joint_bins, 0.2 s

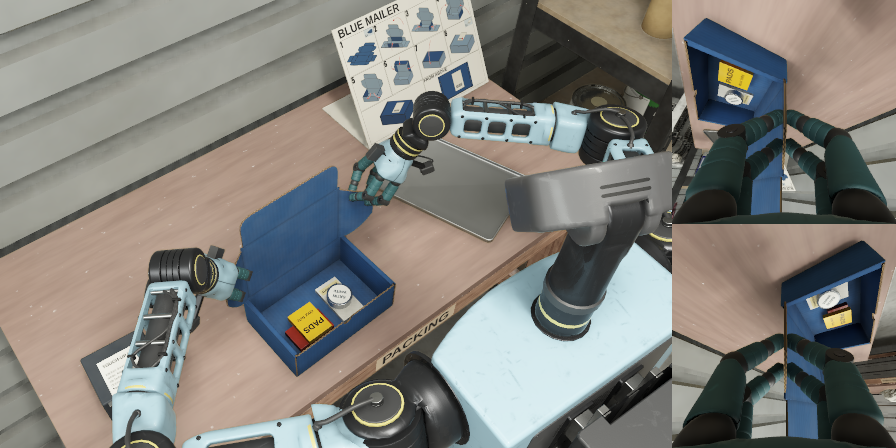R joints 78 42 -82 93 92 -59 -111, 553 -68 202, 21 51 -84, -93 36 -1, 0, tips 19 -4 130, 19 8 130, -19 7 130, -19 -5 130. L joints 71 72 -77 109 94 -56 -112, 514 236 202, 32 -44 -84, 81 58 1, 0, tips 19 7 130, 19 -6 130, -19 -6 131, -19 6 131. Torso joints 745. Base. Camera -154 451 1193, 53 -34 -78, -55 -84 0

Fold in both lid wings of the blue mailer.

130 132 123 148 99 133 183 0 128 128 128 128 128 128 128 128 128 128 128 128 126 133 126 147 97 134 182 0 128 128 128 128 128 128 128 128 128 128 128 128 128 128 128 128
